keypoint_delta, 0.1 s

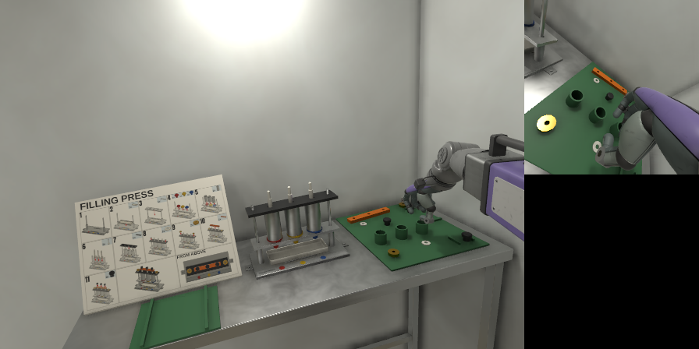R 383 416 739, -1 100 0, -18 0 98, 14, tips 17 24 104, 17 71 105, 6 37 86, -9 31 78, -18 32 70. Base. Camera 1366, -4 29 96, 99 14 0

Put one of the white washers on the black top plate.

R526538498503500497502499506t500499500i500501500m500499501r500500500l500501501 B500500500
